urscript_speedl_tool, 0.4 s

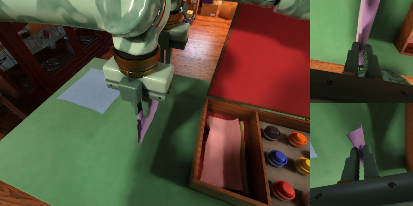R 29 261 382, 1 100 1, 94 0 -33, 9. L -28 259 205, -1 100 1, 94 1 -33, 10. Base. Head -6 49. Camera 488, 0 75 66, 100 0 0

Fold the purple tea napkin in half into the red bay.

speedl(in_tool([0.000, 0.000, 0.000, 0.00, 0.00, 0.00]), a=5) # right
rq_move(242) # right
speedl(in_tool([0.000, 0.000, 0.000, 0.00, 0.00, 0.00]), a=5) # left
rq_move(241) # left
set_base([-0.095, -0.214, 0.004])
set_head([0.00, 0.00])
